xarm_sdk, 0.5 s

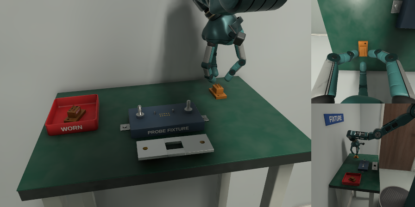R 546 216 57, 0 0 -100, -3 100 0, 31, tips 0 -23 153, 21 12 152, -20 12 152. Base. Camera -102 129 326, 81 34 -48, 37 -93 -4
arm.set_servo_cartesian([546.3, 216.4, 56.7, -179.8, -0.1, -178.2])
arm.set_gripper_position(176)
arm.move_thumb(0.0, -23.4, 152.5)
arm.move_index(20.6, 11.9, 152.4)
arm.move_middle(-20.4, 11.8, 152.3)
base.move(0.0, 0.0, 0.0)

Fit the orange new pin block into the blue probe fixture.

arm.set_servo_cartesian([547.4, 216.7, 48.0, -180.2, 0.3, -178.1])
arm.set_gripper_position(179)
arm.move_thumb(0.0, -23.6, 152.6)
arm.move_index(20.9, 11.9, 152.5)
arm.move_middle(-20.6, 12.3, 152.4)
